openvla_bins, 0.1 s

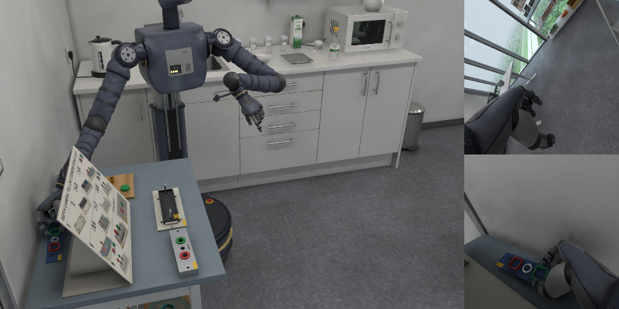R -589 251 1390, 27 96 -12, -91 21 -36, 17, tips 15 25 124, 15 69 125, 6 44 63, -10 41 57, -22 41 51. L 99 -125 1830, 31 75 59, -50 -39 77, 43, tips 15 -7 124, 15 -86 125, 6 -43 75, -10 -40 66, -21 -39 60. Base. Camera 897, -2 -88 -48

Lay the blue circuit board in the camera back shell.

125 123 137 128 128 128 6 128 130 127 129 126 127 128 128 128 128 128 128 128 128 128 128 128 128 128 128 128 113 128 128 128 128 128 128 128 128 128 128 128 128 128 128 128 128 128 128
